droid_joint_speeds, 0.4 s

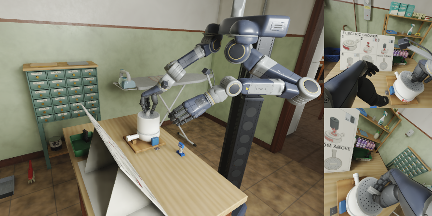R joints -28 62 -66 63 14 -100 93, 464 176 167, 5 -1 -100, 96 -28 5, 13, tips 14 29 125, 20 57 125, 4 58 125, -12 51 122, -27 53 109. L joints -31 -61 55 136 50 -35 52, 332 309 213, 48 -50 -72, -73 -69 -1, 76, tips 15 -1 124, 21 -92 126, 4 -93 126, -12 -92 122, -27 -94 107. Torso joints 674. Base. Camera 450 1039 536, -6 -92 -38, -100 4 5

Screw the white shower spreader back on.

[-0.04, 0.05, 0.03, -0.15, 0.02, 0.09, -0.06, 0.52, 0.001, -0.052, -0.003, 0.000, 0.054, 0.000, 0.000, 0.046, 0.000, 0.000, 0.054, 0.000, -0.002, 0.060, 0.000, 0.00, 0.00, 0.00, 0.00, 0.00, 0.00, 0.00, 0.21, 0.000, 0.000, 0.000, 0.000, 0.000, 0.000, 0.000, 0.000, 0.000, 0.000, 0.000, 0.000, 0.000, 0.000, 0.000, 0.000, 0.000, 0.000, 0.000]
